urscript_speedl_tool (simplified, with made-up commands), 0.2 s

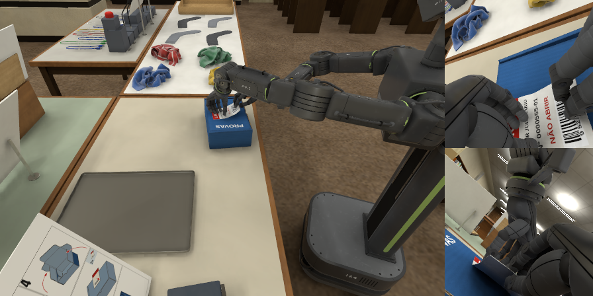R 63 531 881, -73 67 -11, -67 -74 -10, 0, tips 13 35 104, 19 44 105, 5 44 104, -9 36 47, -18 35 43. L 2 547 861, 15 99 -6, 57 -14 -81, 20, tips 13 -23 105, 18 -55 105, 3 -55 105, -10 -57 102, -23 -58 92. Base. Camera 642, 1 65 76, 100 -1 0

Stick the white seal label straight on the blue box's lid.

right: speedl(in_tool([0.000, 0.000, 0.000, 0.00, 0.00, 0.00]), a=5)
right: rq_move(255)
right: set_thumb([-0.005, -0.025, 0.006])
right: set_index([0.002, 0.021, 0.004])
right: set_middle([0.000, 0.018, 0.003])
right: set_ring([0.000, 0.000, 0.000])
right: set_little([0.000, 0.000, 0.000])
left: speedl(in_tool([0.000, 0.000, 0.000, 0.00, 0.00, 0.00]), a=5)
left: rq_move(190)
left: set_thumb([0.000, 0.000, 0.000])
left: set_index([0.000, 0.000, 0.000])
left: set_middle([0.000, 0.000, 0.000])
left: set_ring([0.000, 0.000, 0.000])
left: set_little([0.000, 0.000, 0.000])
set_base([0.000, 0.000, 0.00])
